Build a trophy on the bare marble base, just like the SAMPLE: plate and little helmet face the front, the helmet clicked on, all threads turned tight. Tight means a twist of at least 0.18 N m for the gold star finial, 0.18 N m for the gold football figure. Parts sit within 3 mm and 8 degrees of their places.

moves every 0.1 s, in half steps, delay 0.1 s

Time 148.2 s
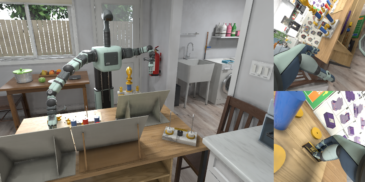C520 R360670513500600500529500404000t513533604i520546605m505546605r492534554e366579587 L534614709501600500513500599081t513510603i518411604m503410605r489410602e500570784

R502424501500506500500t501507498r500500498
R501400503500516500500r500500498
R501388503502522501500
R499384502502524501500r500500498
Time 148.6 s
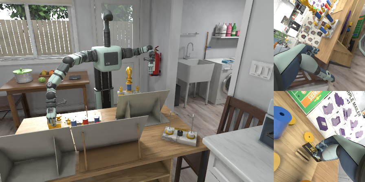C520 R360653512500600500522500402000t513533604i520546605m506546605r492534552e369563585 L534614709501600500513499599081t513510603i518411604m503410605r489410602e500570784

R499382502501526503500
R499384502499528502500e535402522
R499382502500526500500r500501498e536412526
R499384502502526501500e530420531
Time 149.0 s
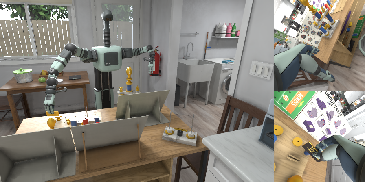C520 R360629513500600500503500400000t513533604i520546605m506546605r492534550e375540588 L534614709501600500513499599081t513510603i518411604m503410605r489410602e500570784

R500384500502526501500
R500384500500526500500
R500384500500526500500
R500384500500526500500
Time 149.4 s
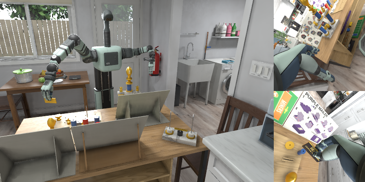C520 R360605513500600500484500401000t513533604i520546605m506546605r492535549e380524595 L534614709501600500513499599081t513510603i518411604m503410605r489410602e500570784

R499410502502520501500
R499454502
R500488500500502500500
R498500499
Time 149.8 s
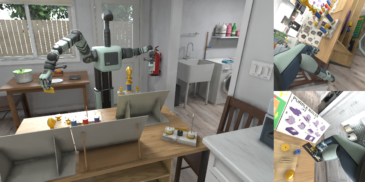C520 R360590513500600501473501404000t513533604i520546605m506546605r492535549e383516601 L534614709501600500513500599081t513510603i518411604m503410605r489410602e500570784

hold
hold
B501505500
B503511500
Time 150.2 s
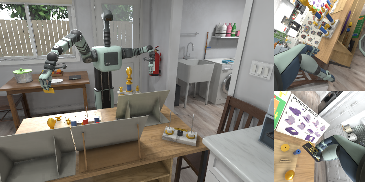C520 R360590513500600501473501404000t513533604i520546605m506546605r492535549e383516601 L534614709501600500513500599081t513510603i518411604m503410605r489410602e500570784

B505518500
R507496504499500502500 B507524500
B508530501
B509535501
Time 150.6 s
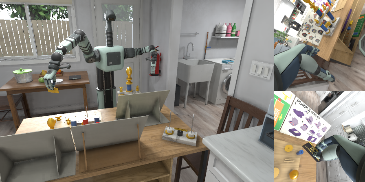C520 R368591515500600501473501404000t513533604i520546605m506546605r492535549e390516603 L541614711501600500513499599081t513510603i518411604m503410605r489410602e507570786

B510540501
Rm499496497r500501499 B512545500
B514550500
B515554501
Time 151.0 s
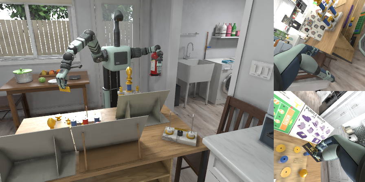C520 R385591521500600501474501404000t513533604i520546605m505545605r492535548e406516608 L558614717501600500512499599081t513510603i518411604m503410605r489410602e523570791

B515558501
B516562501
B517564501
B518567501
